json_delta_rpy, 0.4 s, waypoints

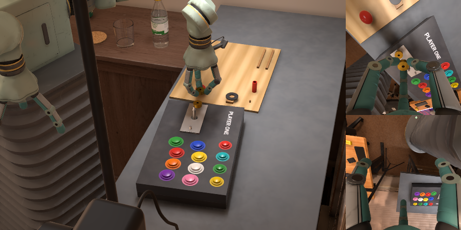R 305 -169 274, 0 0 -100, 0 100 0, 142, tips 0 -82 147, 71 41 147, -71 41 147. L 396 334 132, 0 0 -100, 93 38 0, 19, tips 0 17 146, 15 -8 146, -16 -9 146. Base. Camera 1208 -625 1022, -55 57 -61, 74 67 -5

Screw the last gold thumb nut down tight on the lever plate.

{"right": {"position": {"x": 0.0, "y": -0.1, "z": 0.0}}, "left": {"position": {"x": 19.5, "y": -50.0, "z": 9.0}, "rotation": {"roll": 0.1, "pitch": 0.1, "yaw": 29.5}, "grip": 0.03, "thumb": {"thumb_x": 0.0, "thumb_y": -9.9, "thumb_z": -4.3}, "index": {"index_x": -12.6, "index_y": 6.2, "index_z": -6.1}, "middle": {"middle_x": 13.4, "middle_y": 8.4, "middle_z": -7.0}}, "base": {"forward": 0.0, "left": -0.1, "turn_left": 0.0}}
